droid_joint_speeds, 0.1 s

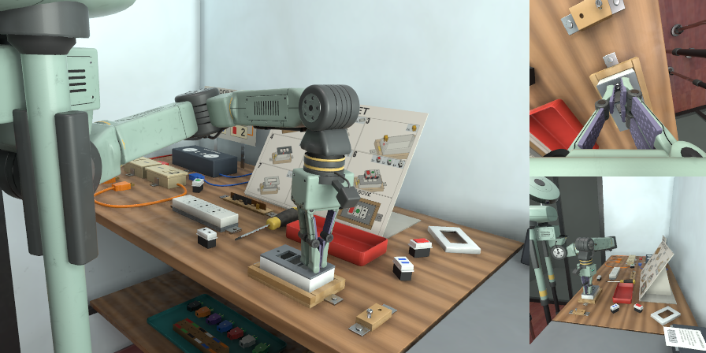R joints 5 97 78 119 78 97 10, 400 -373 60, 0 0 -100, -71 71 1, 8. Torso joints 584. Base. Camera -281 -521 384, 91 33 -27, 35 -94 4

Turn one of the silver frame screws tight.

[0.09, -0.15, -0.07, -0.08, 0.08, 0.17, 2.28, 1.00, -0.001, 0.000, 0.000, 0.00]
